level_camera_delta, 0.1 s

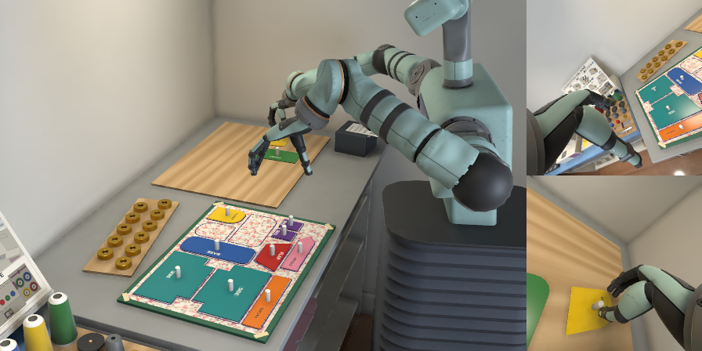R 51 825 2047, 0 100 -1, -61 0 79, 27, tips 12 19 105, 20 59 105, 5 59 106. L 35 512 1062, 0 100 0, 99 0 -12, 81, tips 13 10 103, 18 -89 104, 3 -90 105. Base. Camera 885, 0 44 90, 100 0 0

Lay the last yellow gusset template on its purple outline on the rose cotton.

R502517498501500499487t500508500i500495500m500494500 L500500500500500500500 B500500500
